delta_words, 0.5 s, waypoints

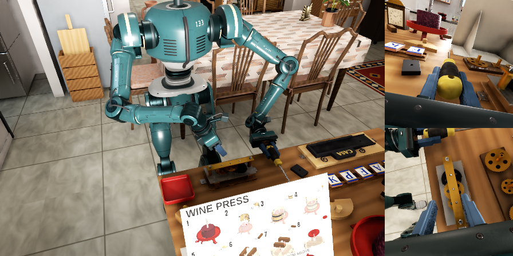R 97 662 730, 51 85 14, 28 0 -96, 44. L 327 768 803, 22 6 -97, -98 -1 -22, 32. Base. Camera 816, -1 61 79, 100 1 0

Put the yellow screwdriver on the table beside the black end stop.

R right 39 down 38 tipaway 0 L right 4 down 36 near 1 tipaway 0 close 32 B500500500
